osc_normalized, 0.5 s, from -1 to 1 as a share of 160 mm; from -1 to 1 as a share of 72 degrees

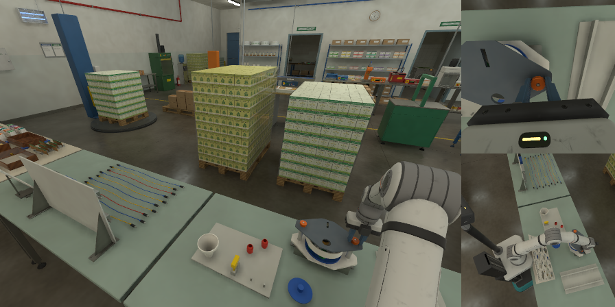R 609 -251 158, 1 1 -100, -23 -97 -1, 28. Base. Camera 14 164 838, 87 14 -48, 15 -99 0

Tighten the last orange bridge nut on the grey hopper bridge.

[0.000, 0.000, 0.000, 0.000, 0.000, -0.003, 0.21, 0.000, 0.000, 0.000]
